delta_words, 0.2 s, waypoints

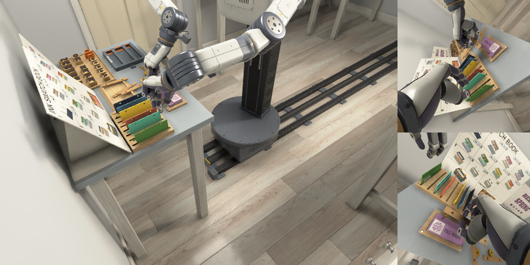R -181 578 827, 3 100 -3, -83 0 -55, 4, tips 18 33 107, 18 60 109, 6 45 62, -10 43 56, -22 42 51. L -158 528 625, -32 95 -8, 53 10 -84, 13, tips 15 -33 124, 23 -61 125, 7 -61 125, -10 -40 66, -21 -39 60. Base. Camera 1467, -5 72 69, 100 6 0

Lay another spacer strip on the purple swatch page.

R down 15 near 5 tipnear 1 close 4t501509495i501492496m500500500r500500500l500500500 L away 1 tipaway 0 open 1t500501500m500499500r500500500l500500500 B499500500
